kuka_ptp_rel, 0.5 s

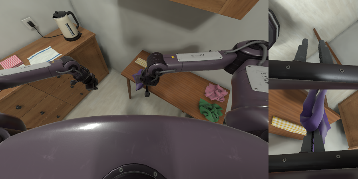R joints 86 31 -101 120 -71 -44 164, 463 -49 945, 56 10 -82, -17 98 0, 3. L joints 83 64 -110 107 -58 -17 50, 453 298 842, 18 0 -98, 97 18 17, 23. Torso joints 764. Base. Head 0 63. Camera 118 3 1455, 45 0 -89, 0 -100 0

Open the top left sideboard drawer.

R: PTP_REL {A1 -0.05, A2 0.12, A3 -0.01, A4 -0.22, A5 0.33, A6 0.12, A7 -0.45}
R: GRIP(4.8)
L: PTP_REL {A1 -0.03, A2 -0.27, A3 0.01, A4 -0.32, A5 -0.04, A6 0.12, A7 0.01}
SET_base({forward -40.8, left 17.6, turn_left 10.72})
